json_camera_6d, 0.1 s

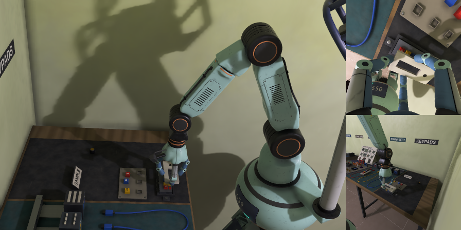R -6 219 1436, -12 83 55, -7 -56 83, 54, tips 0 -32 146, 30 18 146, -32 19 146. Base. Camera 1883, 11 -83 -55
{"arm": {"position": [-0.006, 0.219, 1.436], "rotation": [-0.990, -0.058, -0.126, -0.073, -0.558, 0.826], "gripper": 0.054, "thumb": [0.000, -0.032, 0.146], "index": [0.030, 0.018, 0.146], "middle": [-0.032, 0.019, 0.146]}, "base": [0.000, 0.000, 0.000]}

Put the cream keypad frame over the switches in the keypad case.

{"arm": {"position": [-0.011, 0.225, 1.436], "rotation": [-0.990, -0.058, -0.127, -0.073, -0.558, 0.826], "gripper": 0.039, "thumb": [0.000, -0.023, 0.143], "index": [0.016, 0.010, 0.141], "middle": [-0.019, 0.011, 0.142]}, "base": [0.000, 0.000, 0.000]}
